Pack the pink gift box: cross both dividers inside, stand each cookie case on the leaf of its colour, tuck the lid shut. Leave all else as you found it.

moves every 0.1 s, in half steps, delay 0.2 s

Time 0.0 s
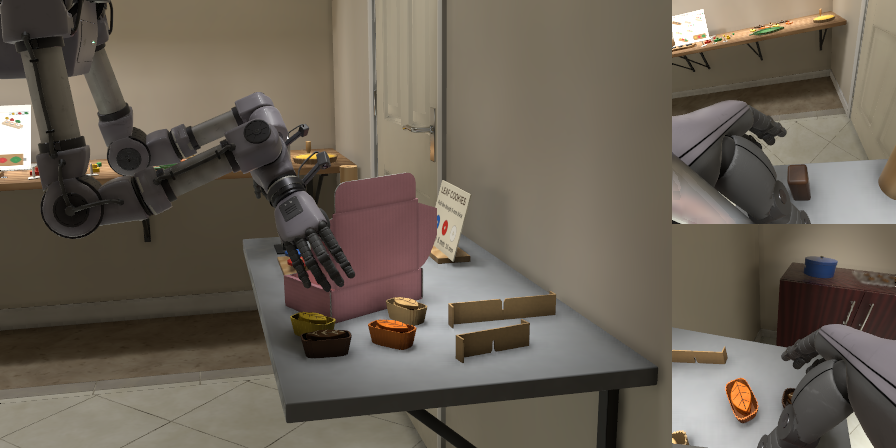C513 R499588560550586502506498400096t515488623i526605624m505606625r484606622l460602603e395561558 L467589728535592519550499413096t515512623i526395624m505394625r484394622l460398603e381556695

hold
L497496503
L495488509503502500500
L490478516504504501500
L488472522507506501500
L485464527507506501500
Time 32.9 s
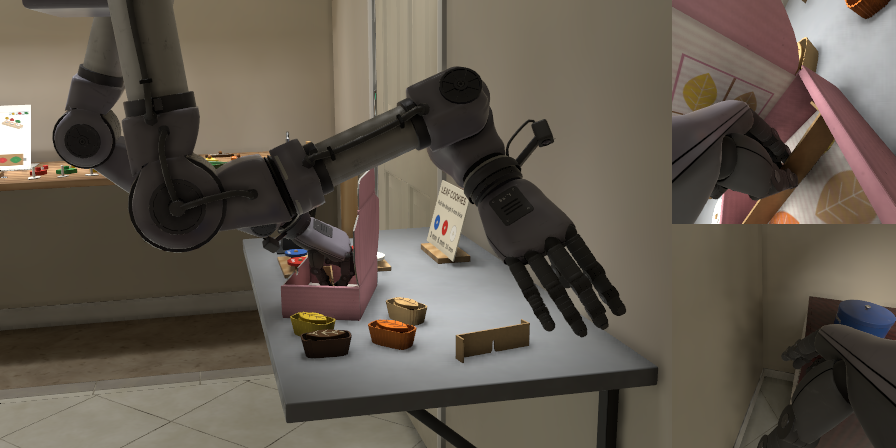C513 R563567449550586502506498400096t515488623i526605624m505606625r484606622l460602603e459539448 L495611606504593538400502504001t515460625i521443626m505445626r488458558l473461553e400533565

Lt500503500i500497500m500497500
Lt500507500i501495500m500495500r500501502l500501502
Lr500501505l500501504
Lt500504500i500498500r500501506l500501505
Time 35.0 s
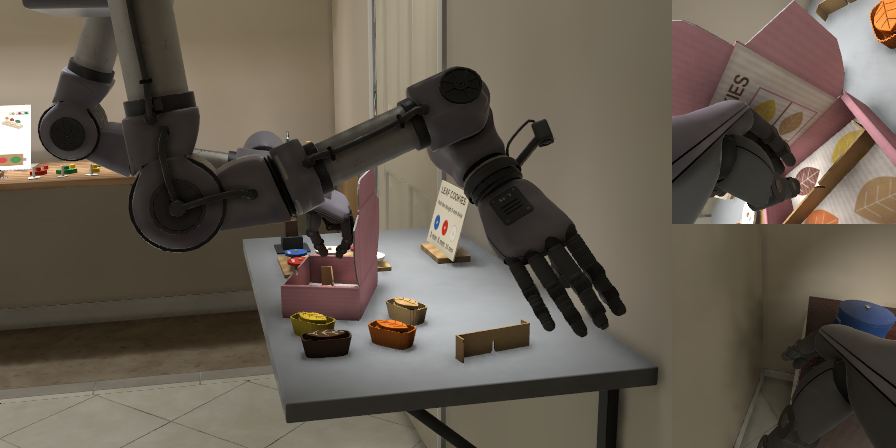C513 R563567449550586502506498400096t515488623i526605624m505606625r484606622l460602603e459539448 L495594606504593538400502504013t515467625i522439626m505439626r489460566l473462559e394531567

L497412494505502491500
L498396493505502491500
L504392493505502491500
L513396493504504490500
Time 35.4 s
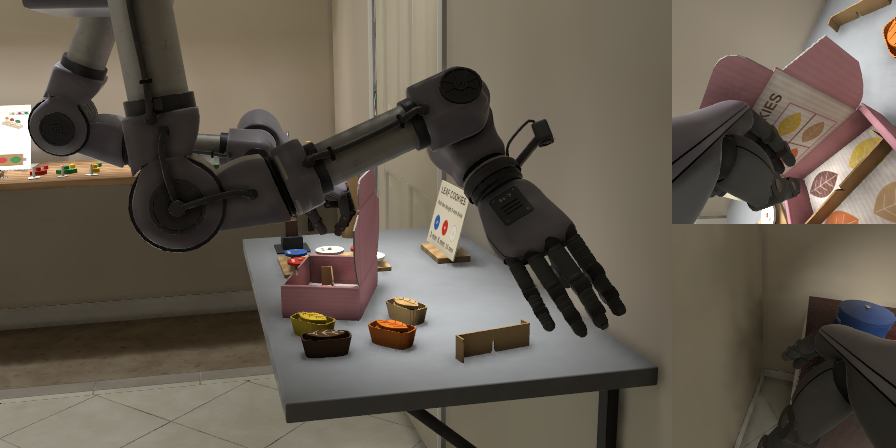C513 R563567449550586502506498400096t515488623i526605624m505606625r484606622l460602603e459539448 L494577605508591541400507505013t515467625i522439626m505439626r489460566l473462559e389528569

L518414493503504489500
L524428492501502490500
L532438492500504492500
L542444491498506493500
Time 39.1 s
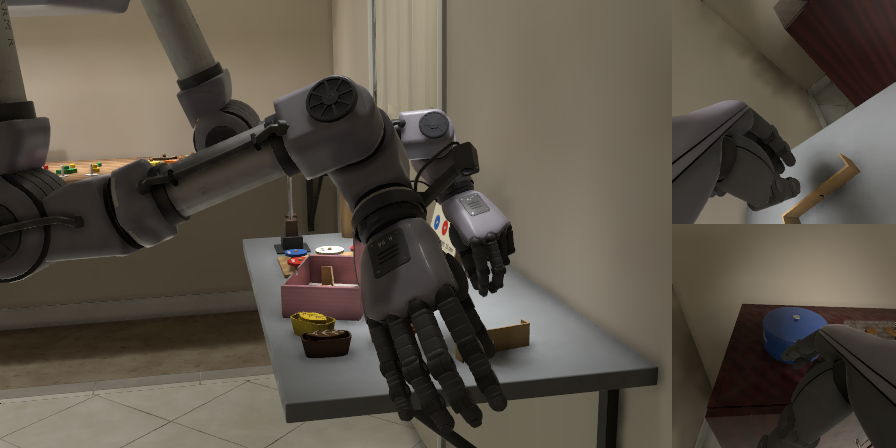C513 R528567400549586489480499402096t515488623i526605624m505606625r484606622l460602603e427539425 L552591540520598505464502593013t515467625i522439626m505439626r489460566l473462559e458534552

L500504500t500499500i500501500m500501500
L501520499t500503500i500497500m500498500
L503538497500500503500t500505500i500495500m500495500
L503546497502500504500
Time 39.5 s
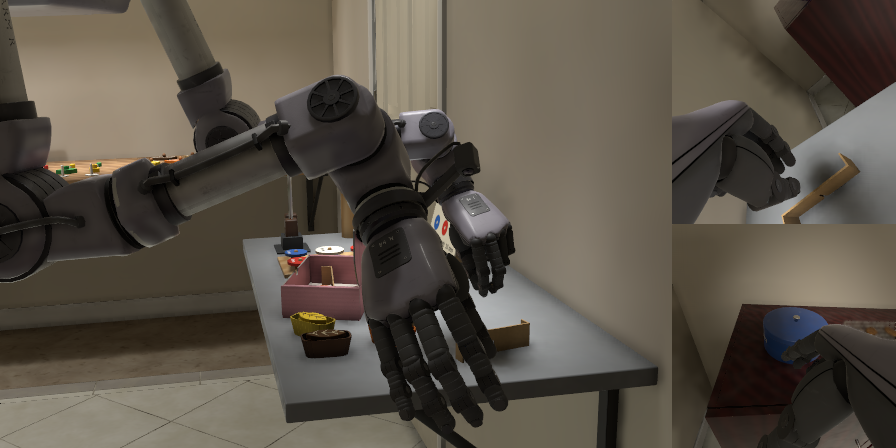C513 R528567400549586489480498402096t515488623i526605624m505606625r484606622l460602603e427539425 L552592540520598505464502593012t515467625i522440626m505440626r489460566l473462559e458534552

L504540498503500506500
L501526499502500504500
hold
hold
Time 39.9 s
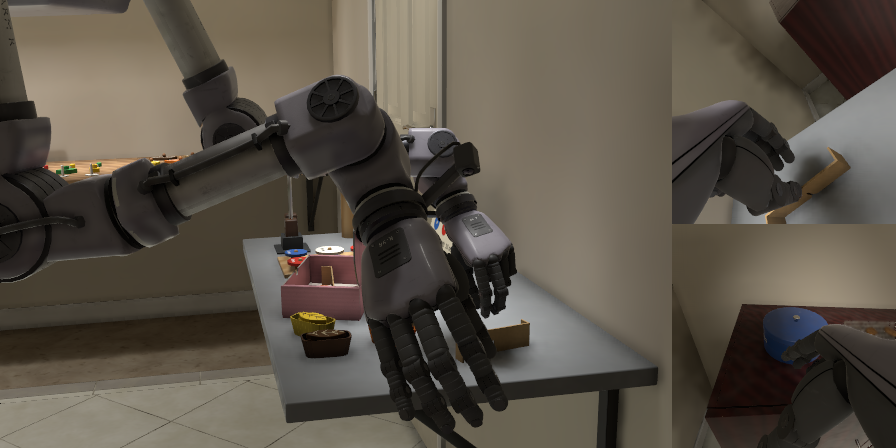C513 R528567399549586489480498402096t515488623i526605624m505606625r484606622l460602603e427539425 L553601539516599506464500593022t515471625i522435626m505434626r489460566l473462559e462533550

hold
L499516501
L497530503
L497538503
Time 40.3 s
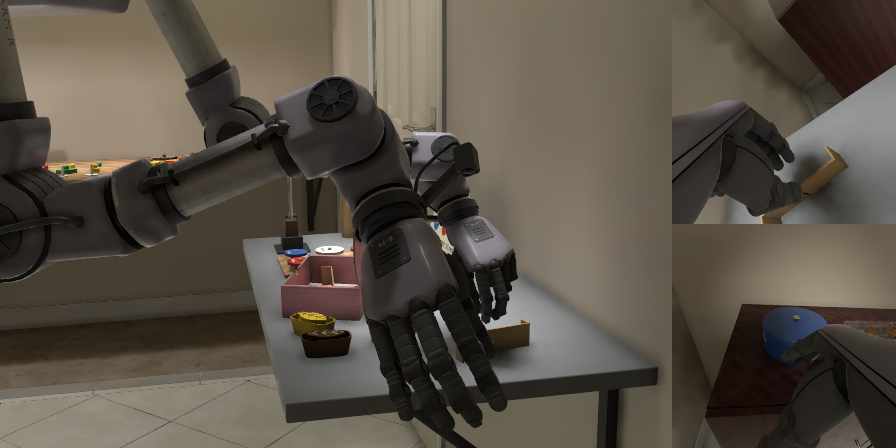C513 R528567400549586489480498402096t515488623i526605624m505606625r484606622l460602603e427539425 L553602539516599506464500593022t515471625i522435626m505434626r489460566l473462559e463532550

L499538501
L499534501
L499524501
L500512500
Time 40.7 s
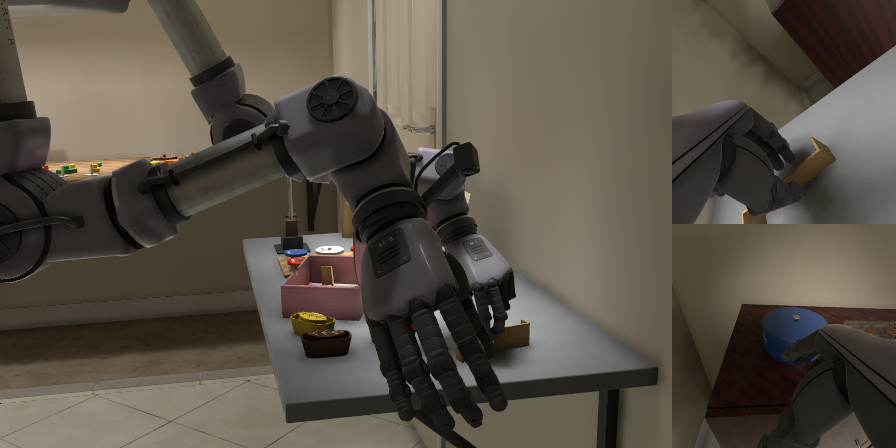C513 R528567399549586489480498402096t515488623i526605624m505606625r484606622l460602603e427539425 L552610540516599506464500593022t515471625i522435626m505434626r489460566l473462559e465531549

hold
L500500500
hold
hold
hold
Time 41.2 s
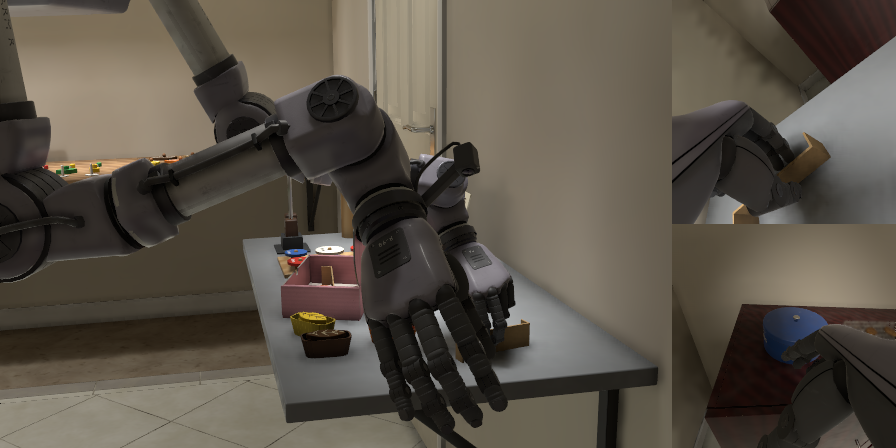C513 R528567400549586489480498402096t515488623i526605624m505606625r484606622l460602603e427539425 L552612540516599506464500593022t515471625i522435626m505434626r489460566l473462559e466531549

L501500501
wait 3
Lt500496500i500503500m500503500
Lt500493500i499506500m500506500
Lm500506500
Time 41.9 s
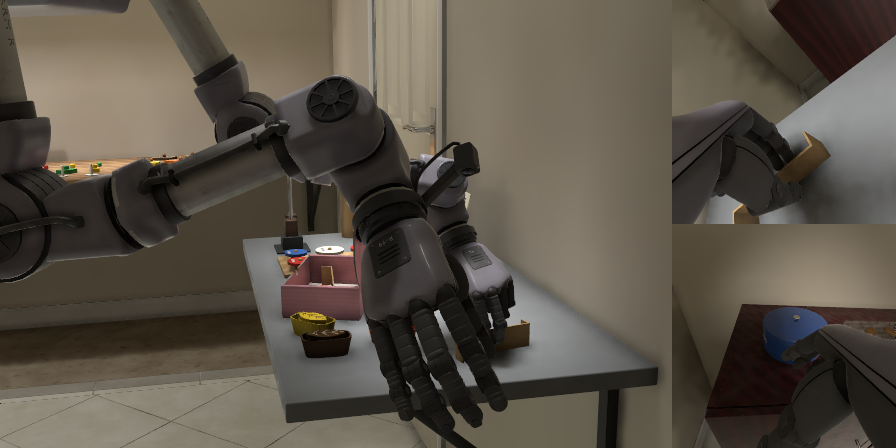C513 R528567399549586489480498402096t515488623i526605624m505606625r484606622l460602603e427539425 L552612540516599506464500593021t515471625i522435626m505435626r489460566l473462559e466531549

Lt500494499i499506499m500507499
Lt500494499i499506499m500507499
Lt500495500i499505500m500506500
Li500504500m500505500
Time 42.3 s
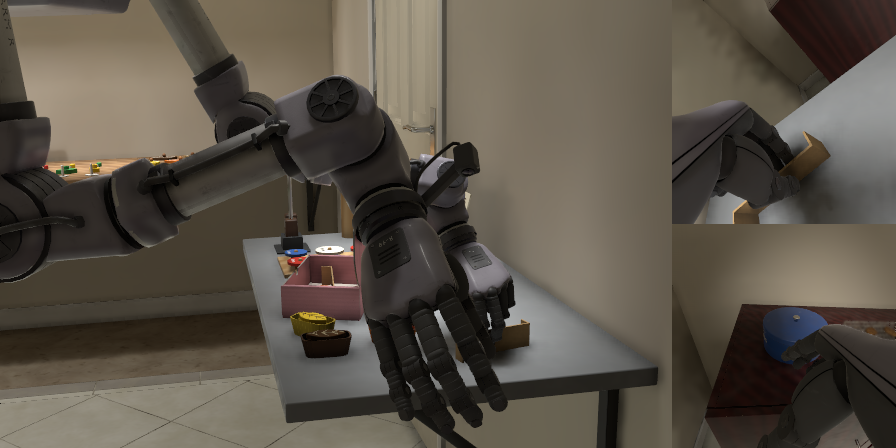C513 R528567400549586489480498402096t515488623i526605624m505606625r484606622l460602603e427539425 L552612540516599506464500593005t515463624i521443625m505443625r489460566l473462559e466531549

Lt500496500i500504500m500502500
Lt501497499i500501500m500502499
Lt501493497i500502499m500503498r500500498l500500498
Lt501493497m500504498r500500497
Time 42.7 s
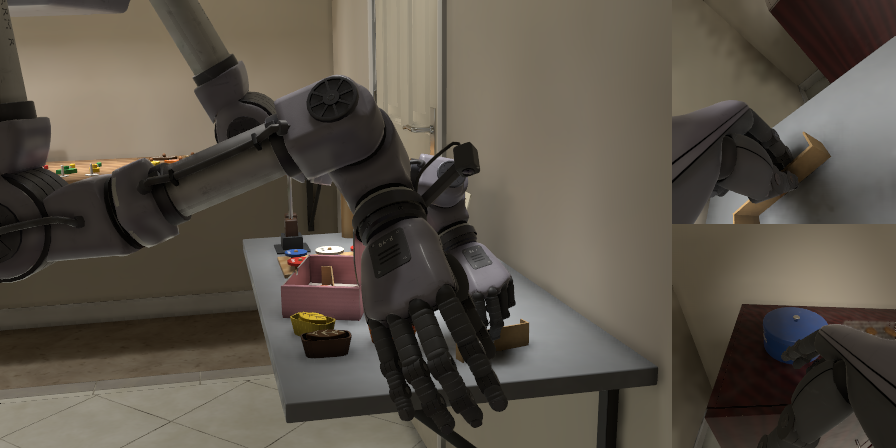C513 R528567400549586489480498402096t515488623i526605624m505606625r484606622l460602603e427539425 L552612540516599506464500593000t514461625i521446626m505446626r489460566l473462559e466531549

Lt501492497i500504498m500505498l500500497
L500498500i500505499r500500497
L500488500r500500497l500500498
L500474500l500500498
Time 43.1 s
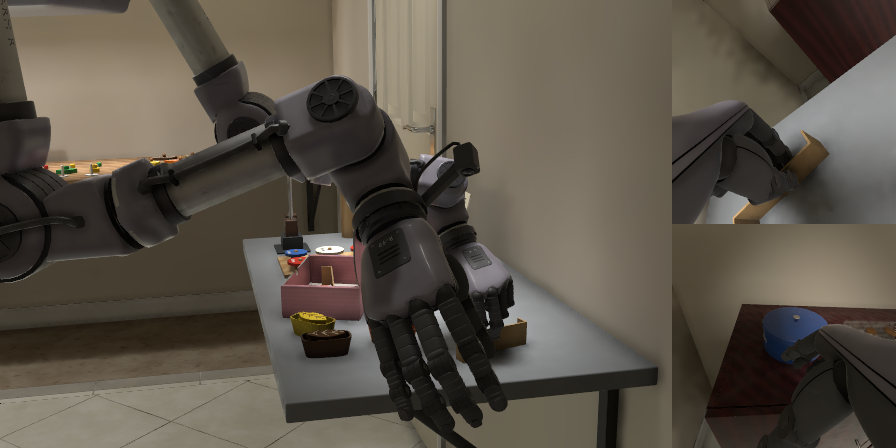C513 R528567400549586489480498402096t515488623i526605624m505606625r484606622l460602603e427539425 L552612540516599506464500593000t515460624i521446625m505447625r489460563l473462557e466531549

L500458500r500500497l500500498
L500448500
L500450500r500499498l500499498
L501460501
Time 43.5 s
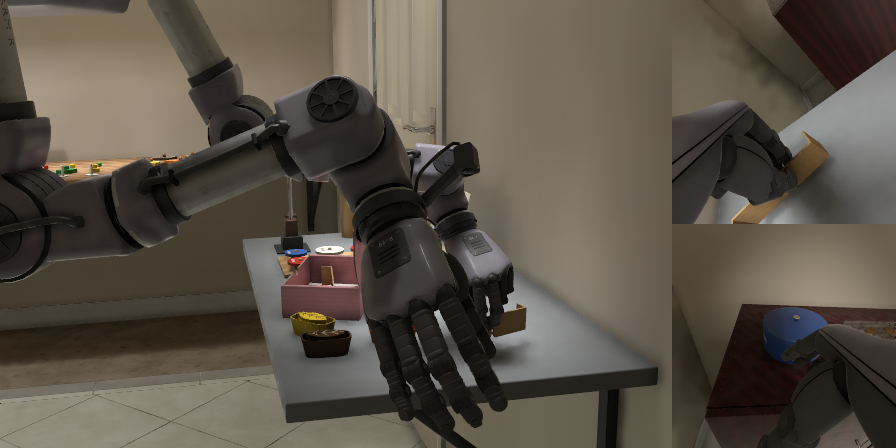C513 R528567400549586489480498402096t515488623i526605624m505606625r484606622l460602603e427539425 L552604540516598506464500593000t515460624i521446626m505447625r489460559l473462554e462532550

L500478500
Lr500499499l500499499
hold
L501500499
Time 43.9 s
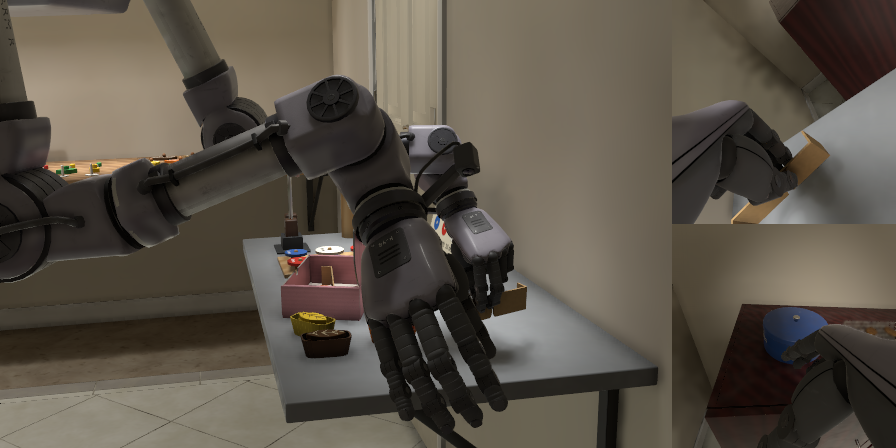C513 R528567399549586489480498402096t515488623i526605624m505606625r484606622l460602603e427539425 L552598540516599506464500593000t515460624i521446626m505448625r488459558l472461553e461533551

hold
hold
L473498511501512499500
L443494523504524496500
L409490535506534494500
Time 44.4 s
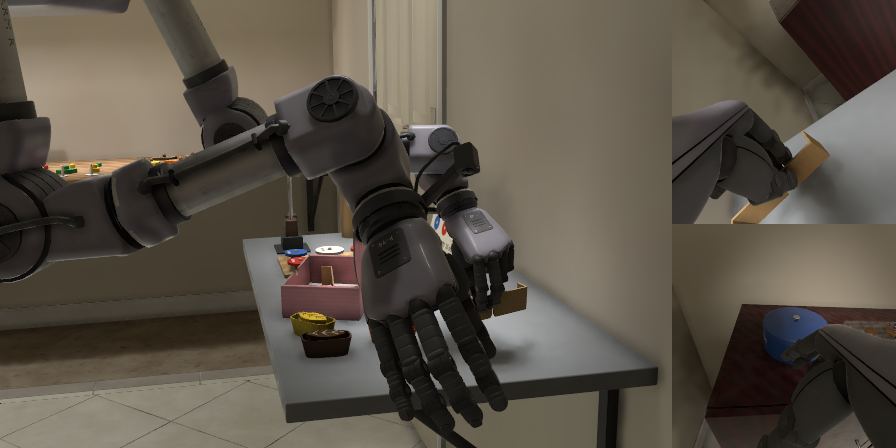C513 R528567399549586489480498402096t515488623i526605624m505606625r484606622l460602603e427539425 L552598540516598506464500593000t515460624i521446626m505447625r488458558l472460552e460533552

L393486539507542496500
L385482542508546497500
L384480541508544500500
L382480540508544500500
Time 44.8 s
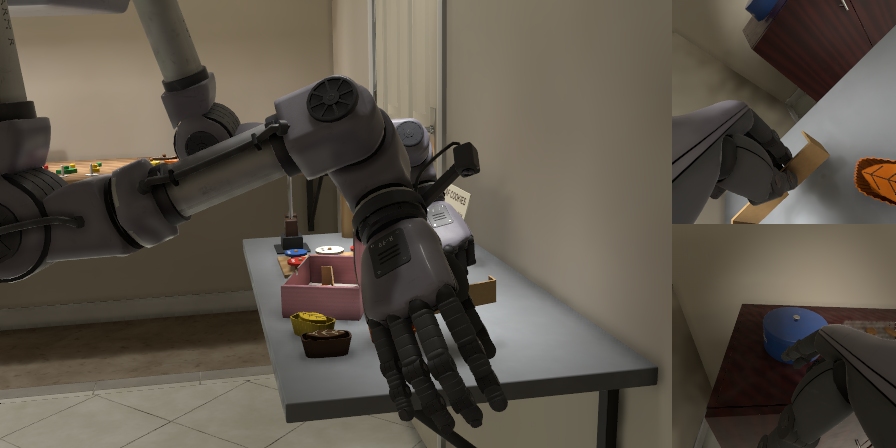C513 R528567399549586489480499402096t515488623i526605624m505606625r484606622l460602603e427539425 L533595547522597506490496599000t515460624i521446626m505448625r488458558l472460552e442535563

L382482542509542503500
L381488547506542506500
L384494549503540508500
L388500554500536511500
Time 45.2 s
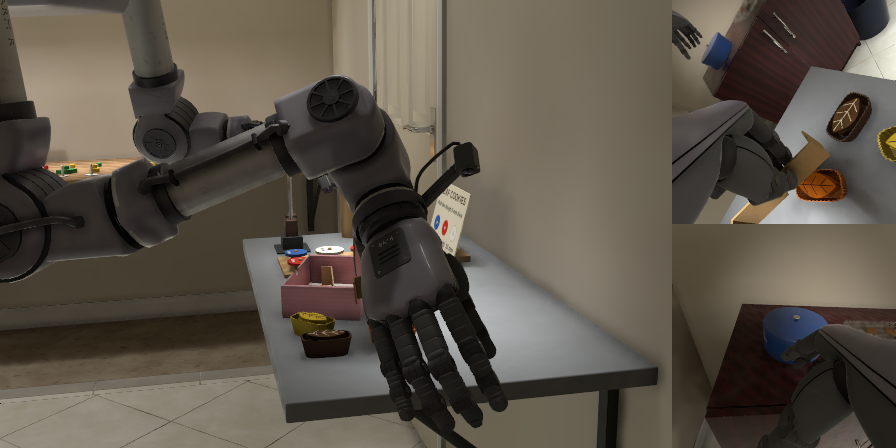C513 R528567399549586489480499402096t515488623i526605624m505606625r484606622l460602603e427539425 L509591556524597505520490597000t515460624i521446626m505448625r488458558l472460552e424530579

L398504555496532513500
L409504560493526513500
L424500565493520513500
L451496578492510512500
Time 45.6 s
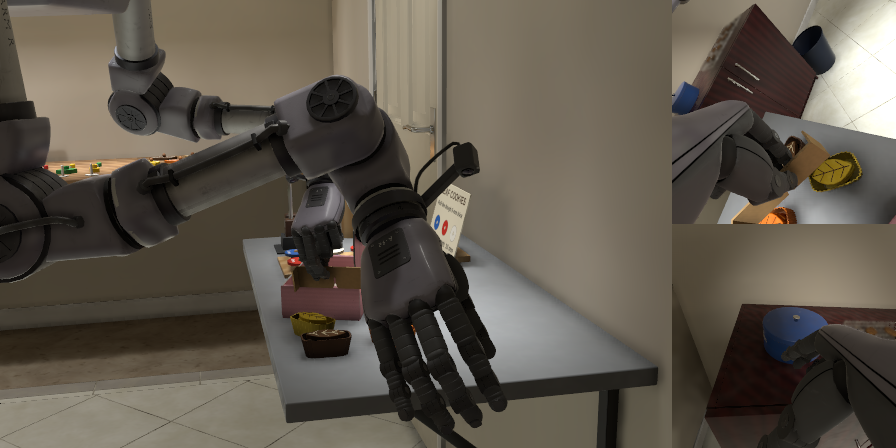C513 R528567399549586489480499402096t515488623i526605624m505606625r484606622l460602603e427539425 L486591566517598499545493589000t515460624i521446626m505448625r488458558l472460552e415517596

L477492591492500509500
L504492606493484507500t500493498i500505498m500503499r500499500
L524498614492470506500
L539512612492458503500
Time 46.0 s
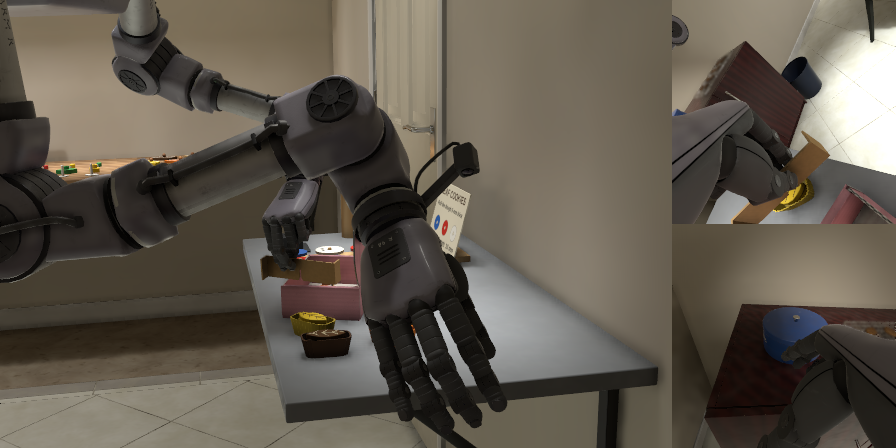C513 R528567400549586489480499402096t515488623i526605624m505606625r484606622l460602603e427539425 L477590583510599493549501587000t515460624i521446626m505448625r488458558l472460552e419501611

L546522605493448499500
L541522581496454496500
L530516556498466496500
L516508529500480497500
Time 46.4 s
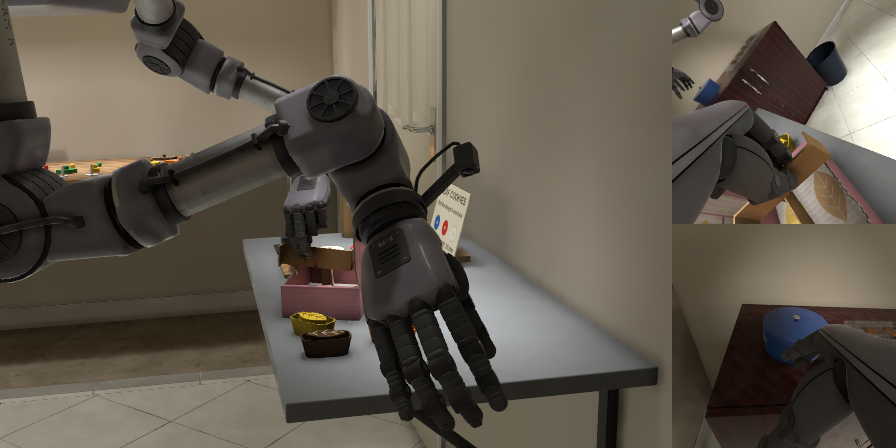C513 R528567400549586489480498402096t515488623i526605624m505606625r484606622l460602603e427539425 L485593606512599491520507598000t514461624i521447625m505447626r488457558l472460552e427500612

hold
hold
hold
hold
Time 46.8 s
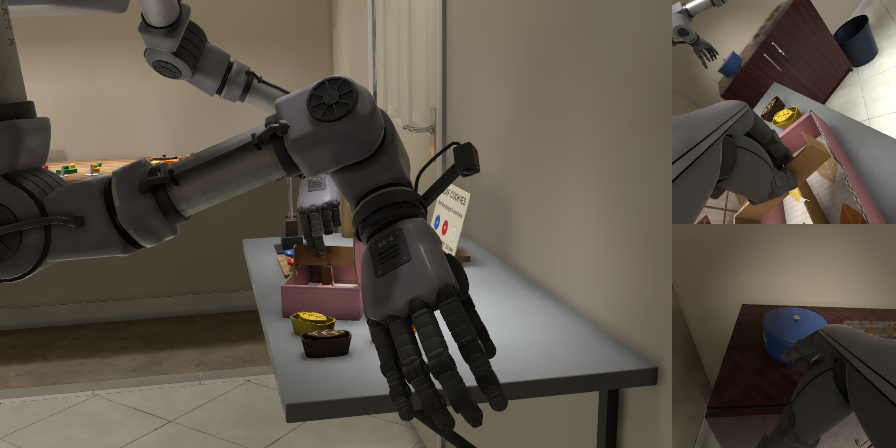C513 R528567400549586489480498402096t515488623i526605624m505606625r484606622l460602603e427539425 L488594611514599492508507599000t514461624i521447625m505447626r488457558l472460552e428501612

hold
L506514500498494496500
L508528500497488492500
L507538498498490493500
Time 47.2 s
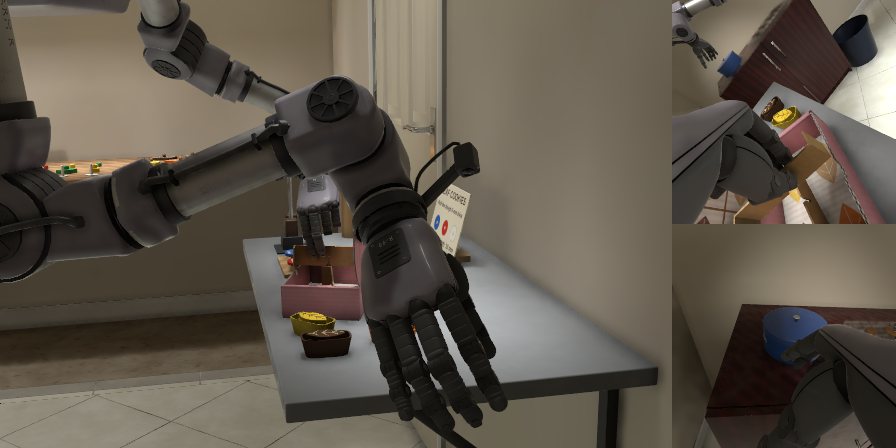C513 R528567400549586489480498402096t515488623i526605624m505606625r484606622l460602603e427539425 L488595611516598492507507600000t514461624i521447625m505447626r488457558l472460552e428501611

L503540500
L503540500
L501538499
L500530500
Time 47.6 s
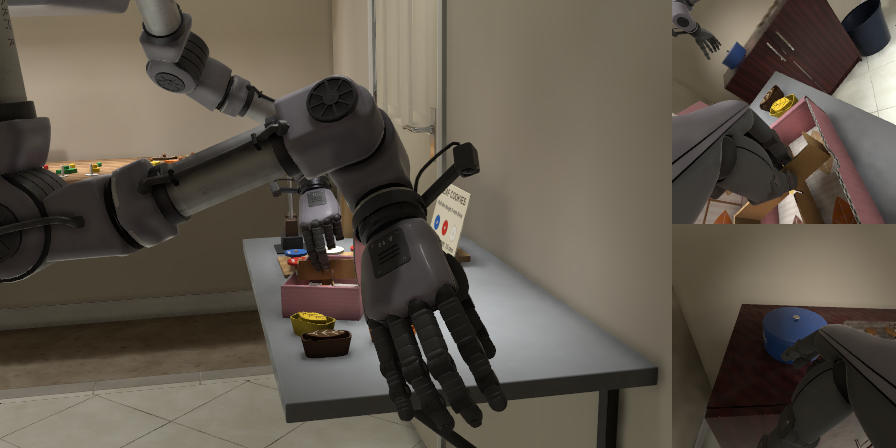C513 R528567399549586489480498402096t515488623i526605624m505606625r484606622l460602603e427539425 L489603611519598492503508600000t514461624i521447625m505447626r488457558l472460552e431508606

L500526500
L500524500
L500522500
hold
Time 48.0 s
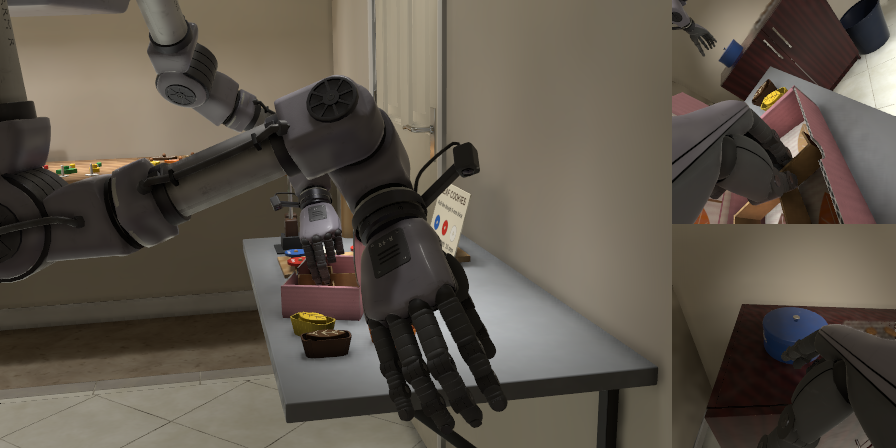C513 R528567400549586489480498402096t515488623i526605624m505606625r484606622l460602603e427539425 L489609611519598492503508600000t514461624i521447625m505447626r488457558l472460552e435513602

L500504500
hold
hold
L500500500
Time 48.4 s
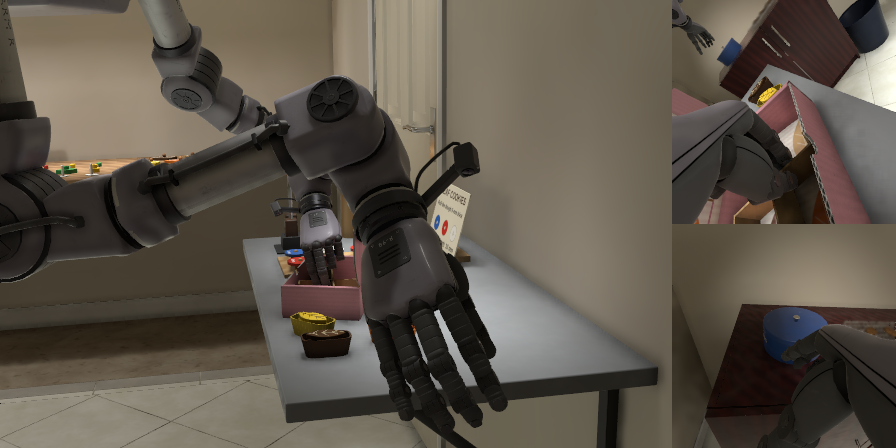C513 R528567400549586489480498402096t515488623i526605624m505606625r484606622l460602603e427539425 L489611611519598492503508600000t514461624i521447625m505447626r488457558l472460552e436514601

hold
Lt501496499i500502499m500502499
Lt500499500i500501500m500501500
Lt500501500i500499500m500499500
hold
Lt500501500i500499500m500498500
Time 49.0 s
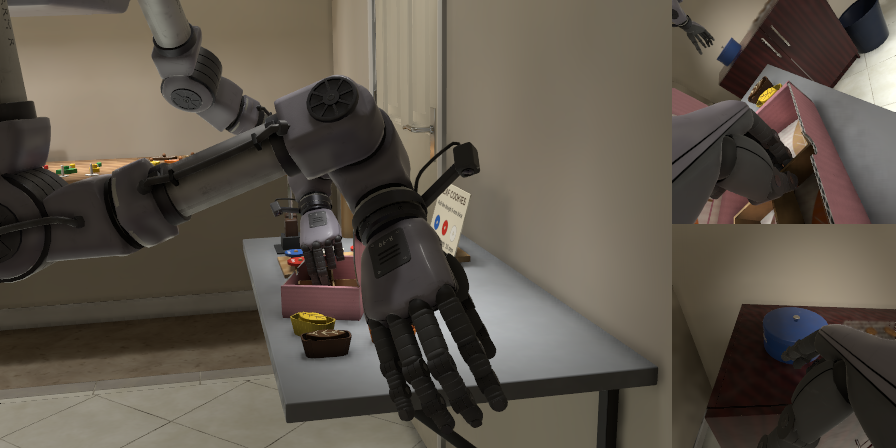C513 R528567399549586489480498402096t515488623i526605624m505606625r484606622l460602603e427539425 L489611611519598492503508600000t514462625i521446626m505447626r488457558l472460552e436514601

Lt500501500i500498500
Lt500505500i500495500m500495500
Li501495500m500494500r500502504l500501503
Lt501503500m500495499r500502506l500502505
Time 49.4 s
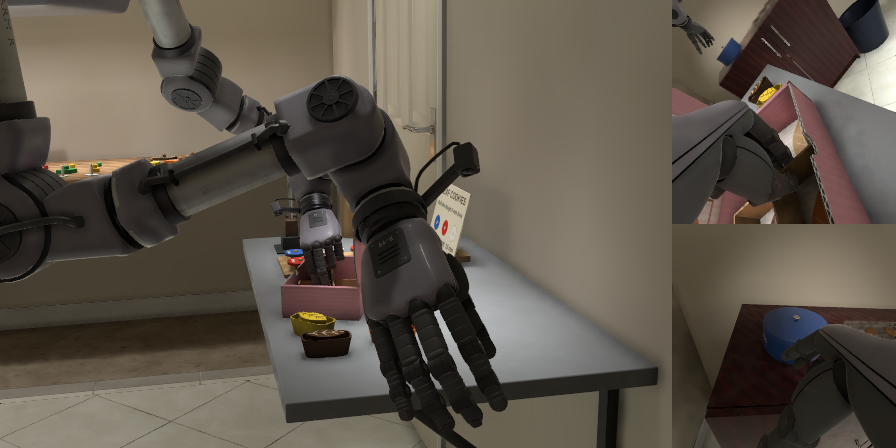C513 R528567399549586489480498402096t515488623i526605624m505606625r484606622l460602603e427539425 L489611611519598492503508600005t514464625i521444625m505444626r488457558l472460552e436514601

Li500498500r500502506l500502505
Lr500501505l500501504
hold
L500496500l500500502
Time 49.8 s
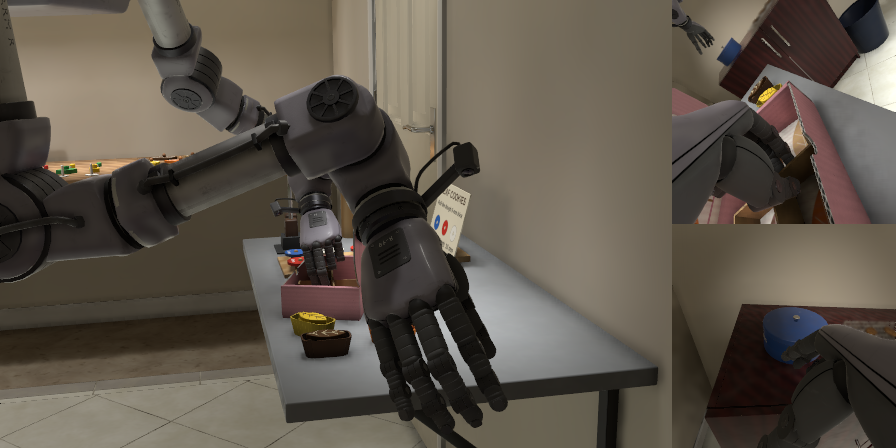C513 R528567400549586489480498402096t515488623i526605624m505606625r484606622l460602603e427539425 L489611611519598492503508600012t515467625i522440625m505440625r489460564l473463558e436514601

L500486500
L500476500
L500468503
L501458501
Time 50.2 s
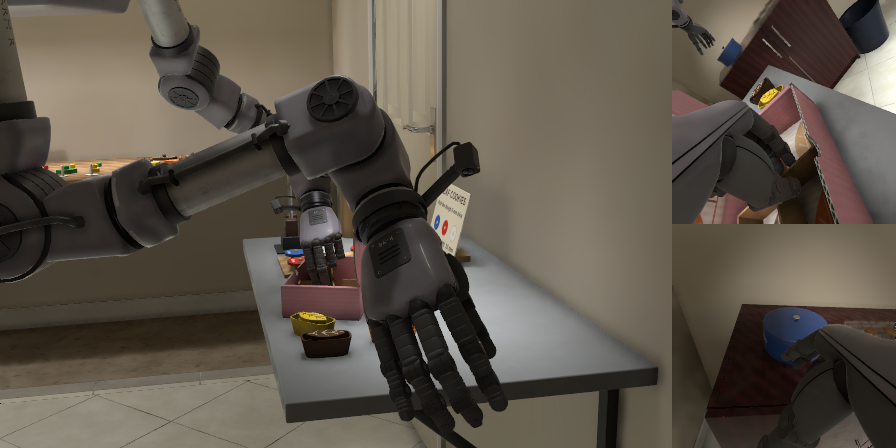C513 R528567399549586489480498402096t515488623i526605624m505606625r484606622l460602603e427539425 L489608611519598492503508600012t515467625i522440625m505439625r489460566l473463560e434512603

L500446500
L500444500
L499450501
L500466500
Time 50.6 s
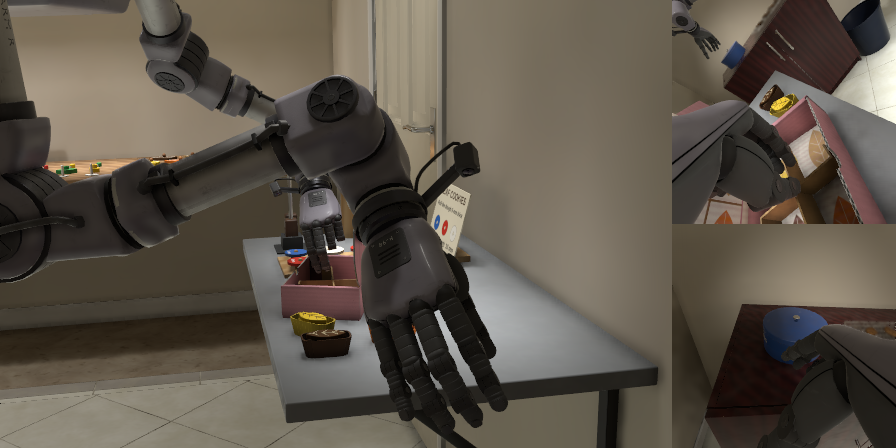C513 R528567400549586489480499402096t515488623i526605624m505606625r484606622l460602603e427539425 L489598611519598492503507600012t515467625i522440625m505439625r489460566l473463560e428503610

L500484497
hold
L500500500
hold
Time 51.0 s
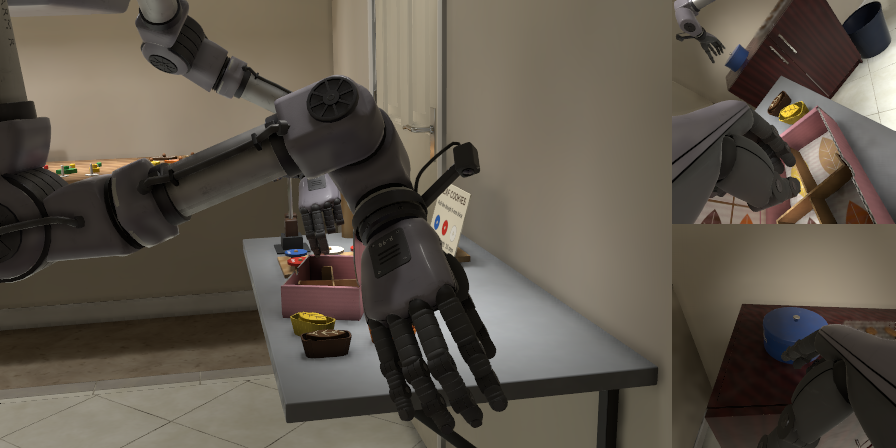C513 R528567399549586489480498402096t515488623i526605624m505606625r484606622l460602603e427539425 L489593611519598492503508600012t515467625i522440625m505439625r489460566l473463560e427498613

Lt500501500i500497501m500501500
Lt499511502i501487503m500506496
Lt500527502i503471502m500518476
Lt500538500i504463499m500516460
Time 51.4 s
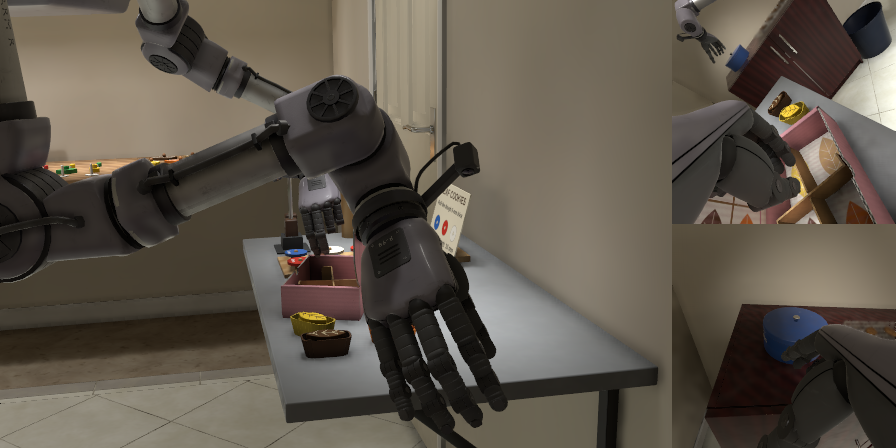C513 R528567399549586489480498402096t515488623i526605624m505606625r484606622l460602603e427539425 L489593611519598492503508600015t515469625i522436627m505441624r489460566l473463560e427498613

Lt501535496i503468496m500508459
Lt500522496m500501475
Lm500500490
Lm500500495
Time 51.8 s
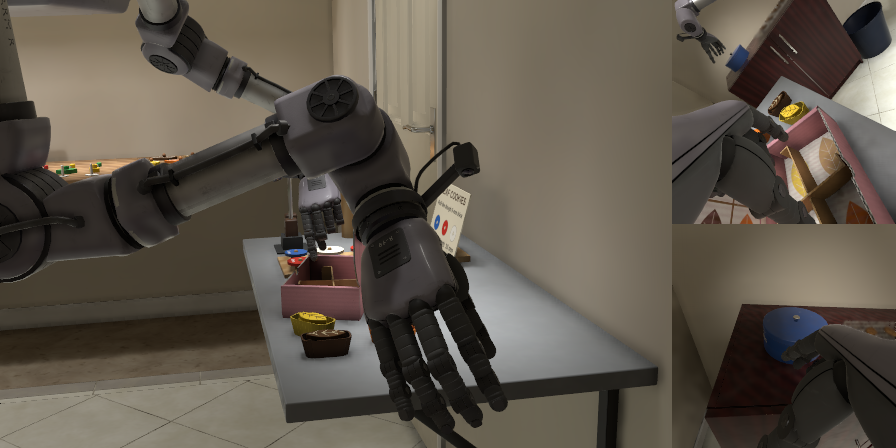C513 R528567400549586489480498402096t515488623i526605624m505606625r484606622l460602603e427539425 L489593611519598492503508600068t515509624i526397625m505456579r489460566l473463560e427498613

hold
hold
L501500482499486501500t500497501i499507501
L502498458496472504500t500496501
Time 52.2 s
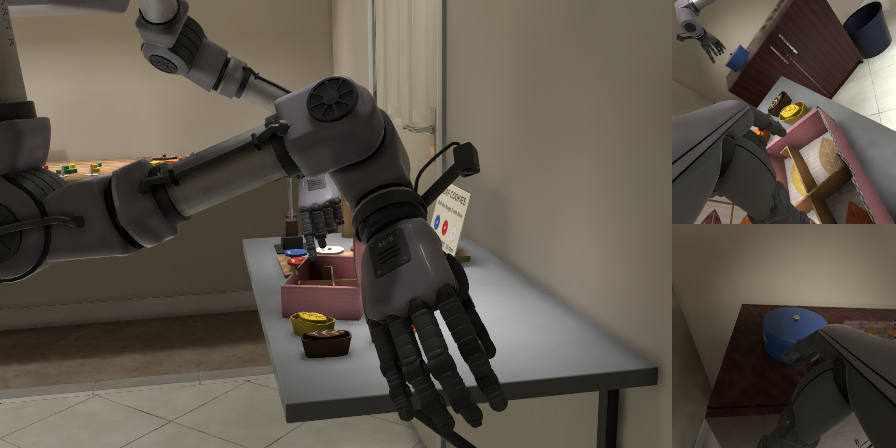C513 R528567400549586489480498402096t515488623i526605624m505606625r484606622l460602603e427539425 L489593611519598492503508600071t515512623i526395624m505456575r489460566l473463560e427498613

L498498432499456507500
L499498417503446506500t500496501
L498498418504448501500
L498498426504452498500t500498500
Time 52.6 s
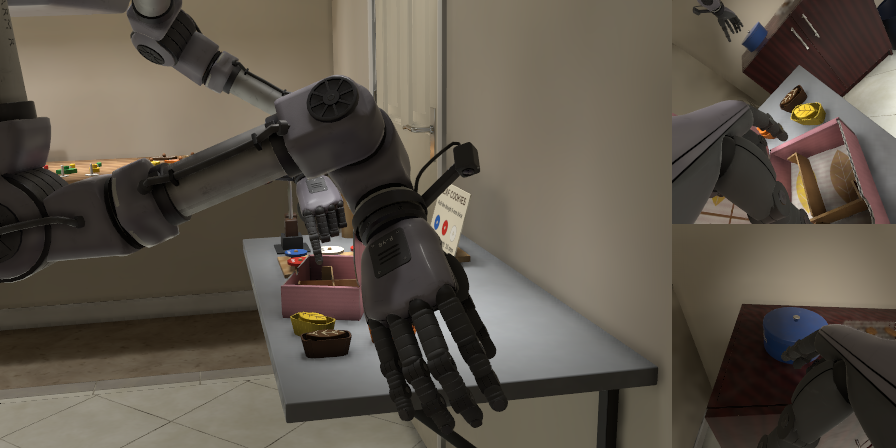C513 R528567400549586489480498402096t515488623i526605624m505606625r484606622l460602603e427539425 L490593599516599497474507596064t515508624i525402625m505456574r489460566l473463560e420492616

L500498434503456497500
L501498426498454496500
L502500416494448494500
L504500412487444496500
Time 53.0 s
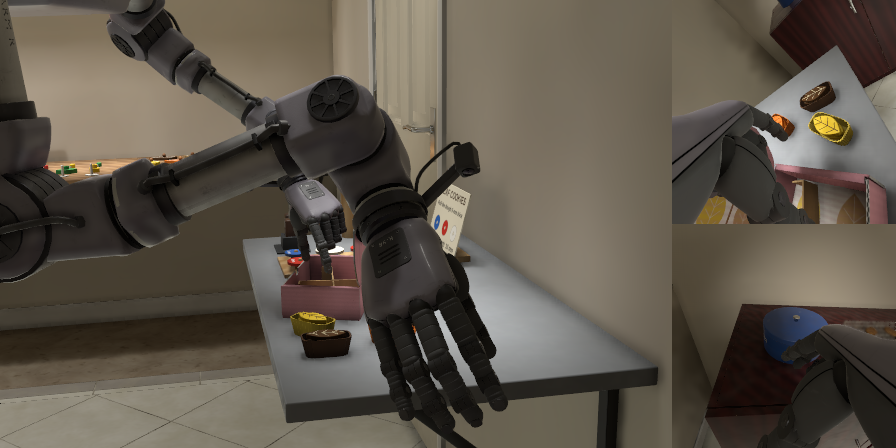C513 R528567400549586489480498402096t515488623i526605624m505606625r484606622l460602603e427539425 L489593585517599504444506583061t515505624i525402625m505456574r489460566l473463560e408495612

L504502412480442500500
L508506414475440509500
L509512415471440516500
L511518419472444520500
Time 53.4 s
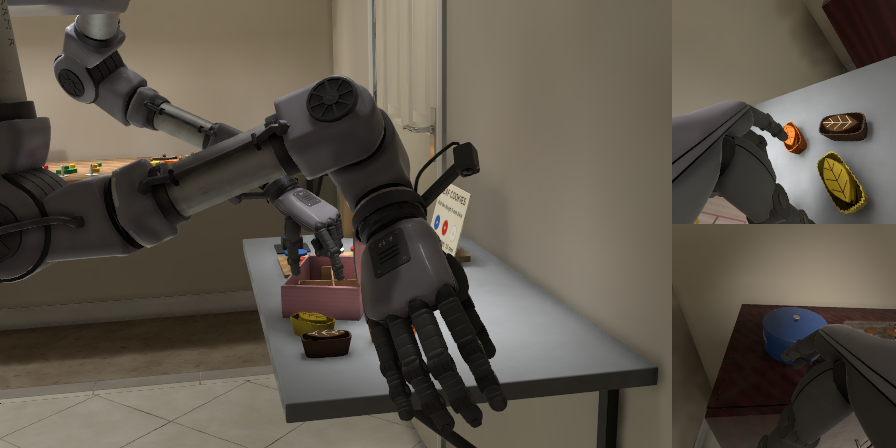C513 R528567400549586489480498402096t515488623i526605624m505606625r484606622l460602603e427539425 L490593566514599498415513552062t515506624i525402625m505456574r489460566l473463560e391514588

L512524426478446523500
L514528433482450522500
L513526452490462516500
L509518473497476509500
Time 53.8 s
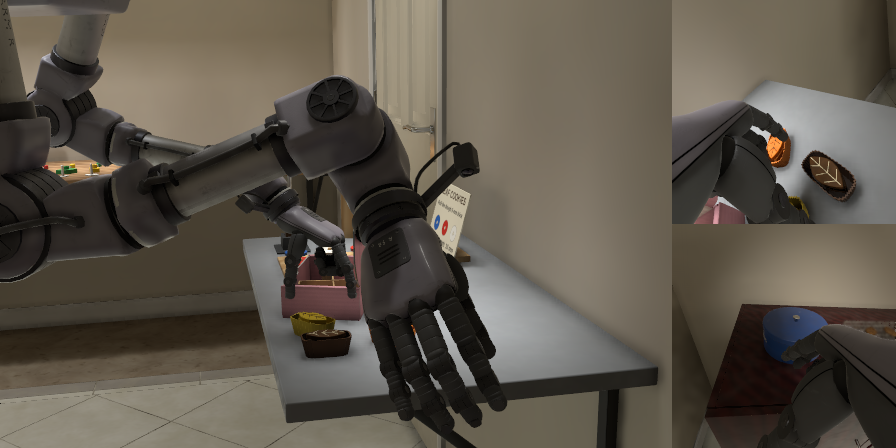C513 R528567399549586489480498402096t515488623i526605624m505606625r484606622l460602603e427539425 L492598550502599484401504513062t515506624i525402625m505456574r489460566l473463560e390527560

L504510490
hold
L499500501500500500500
L500500500
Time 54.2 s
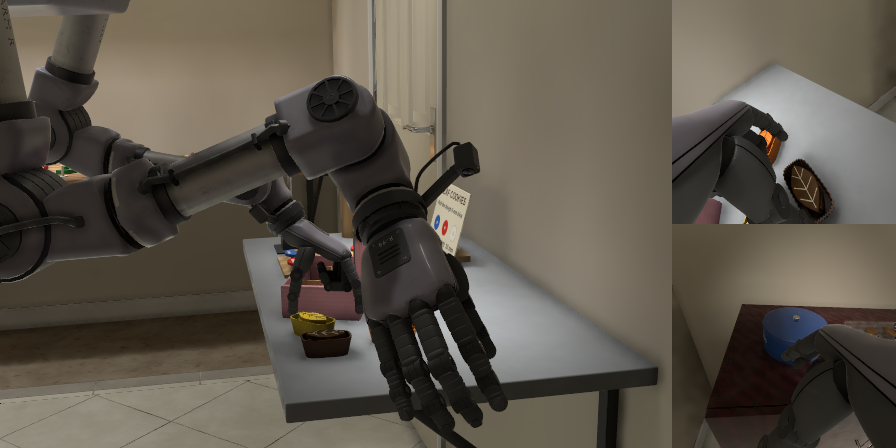C513 R528567399549586489480498402096t515488623i526605624m505606625r484606622l460602603e427539425 L493601546500599483400501502062t515506624i525402625m505456574r489460566l473463560e392530551

hold
L500508500
L496520499
L496532499500498500500
L497538497
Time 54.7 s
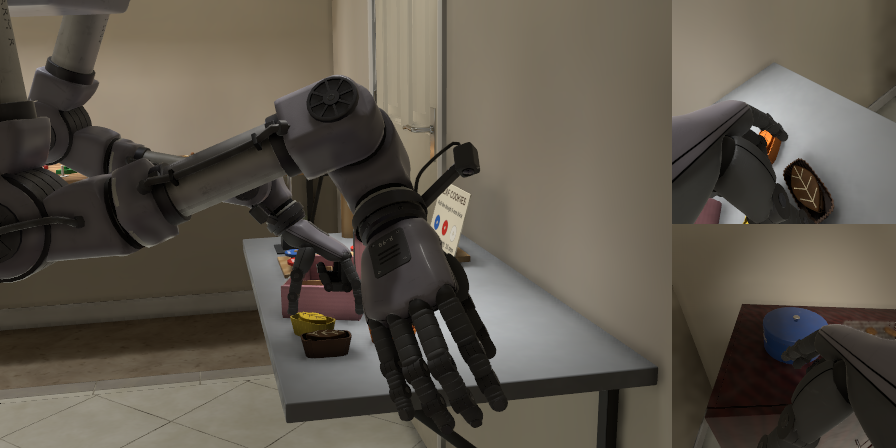C513 R528567400549586489480498402096t515488623i526605624m505606625r484606622l460602603e427539425 L493602546500598483400500502062t515506624i525402625m505456574r489460566l473463560e392530551

L499536499
L500530500
L499522501
hold
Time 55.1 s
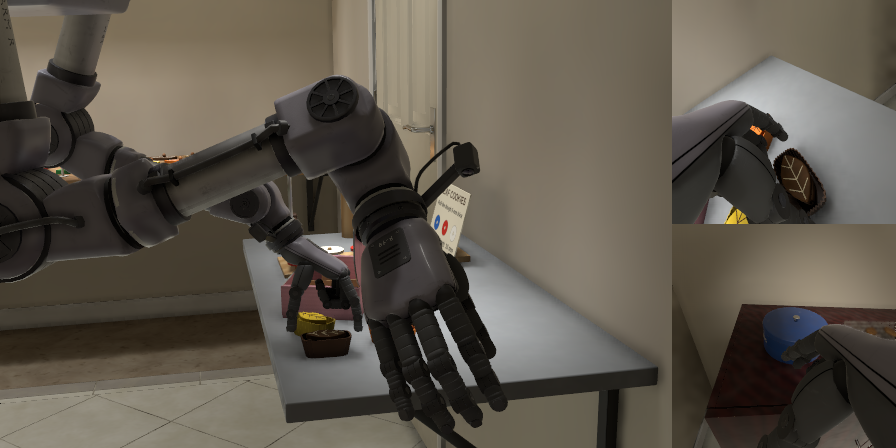C513 R528567399549586489480498402096t515488623i526605624m505606625r484606622l460602603e427539425 L493609545500598483400500501062t515506624i525402625m505456574r489460566l473463560e394531549

hold
hold
Lt500496500i500504500
Lt500494500i499506500
Li499506500
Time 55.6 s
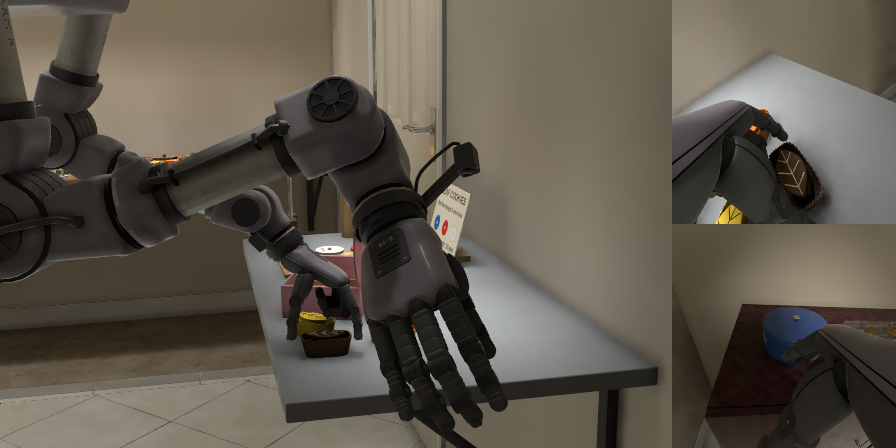C513 R528567400549586489480498402096t515488623i526605624m505606625r484606622l460602603e427539425 L493611546500598483400500501060t515505624i525403625m505456574r489460566l473463560e394532549

Lt500495500i500506500
Lt500499500i500502500
Lt500495501i499505501m500500498r500500499l500500499
Lm500500497r500500497l500500498
Lt500493501i499506501m500500497l500500497
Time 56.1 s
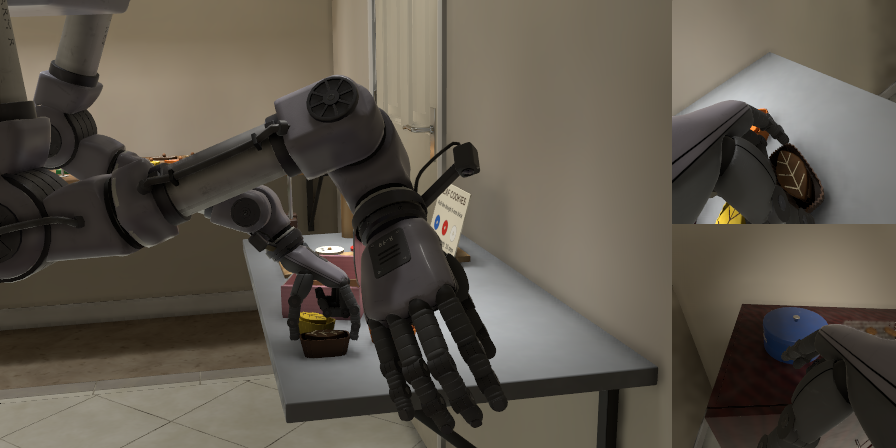C513 R528567400549586489480498402096t515488623i526605624m505606625r484606622l460602603e427539425 L492611546500598483400500501053t515501624i525408625m505456574r489460566l473463559e394532549

L500494500m500500497r500500497
L500484500m500500497r500499498l500500498
L500468500r500499498l500499498
L500452500
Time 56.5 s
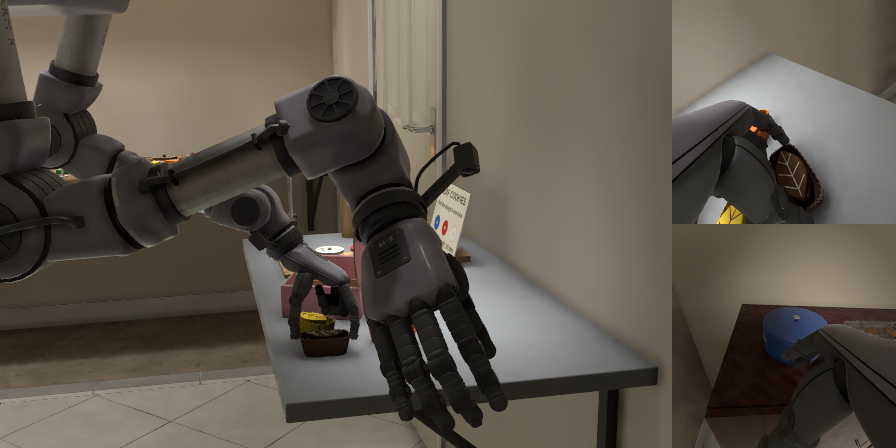C513 R528567399549586489480498402096t515488623i526605624m505606625r484606622l460602603e427539425 L492610546500598483400500501052t514499625i525409626m505456570r489460562l473463556e394531549

L501448501
L501452501
L500466500
L499482499
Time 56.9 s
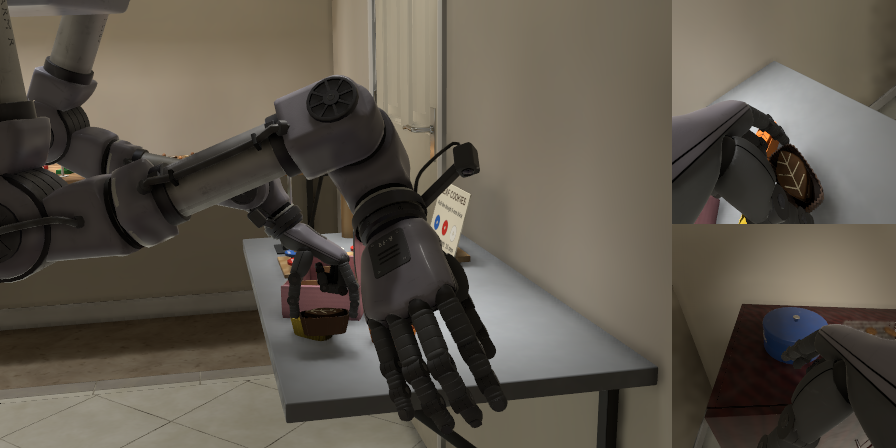C513 R528567400549586489480498402096t515488623i526605624m505606625r484606622l460602603e427539425 L493600546500599483400500501052t514499625i525409626m505456569r489459561l473462555e391530551

hold
Lt502495500m500500499
hold
L496498510500496500500
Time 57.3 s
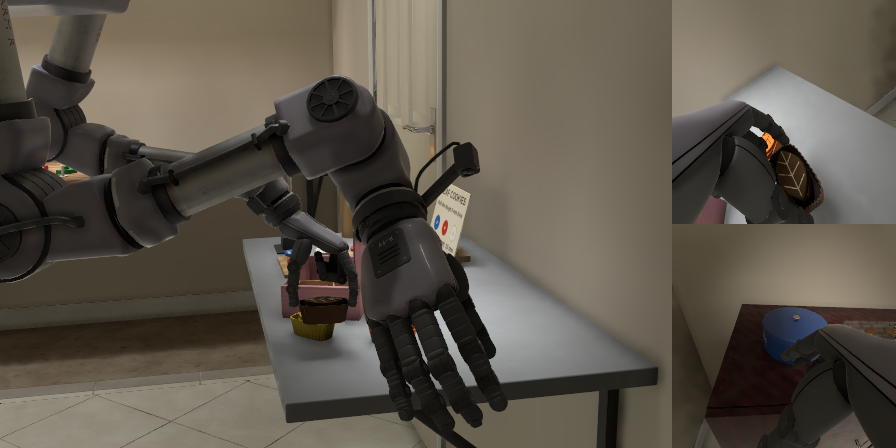C513 R528567399549586489480498402096t515488623i526605624m505606625r484606622l460602603e427539425 L492597546500598483400500501052t514499625i525409626m505456569r489459561l473462555e390529551

L479492530501488499500
L462486560507480496500
L451482589514470491500
L457480603521464487500
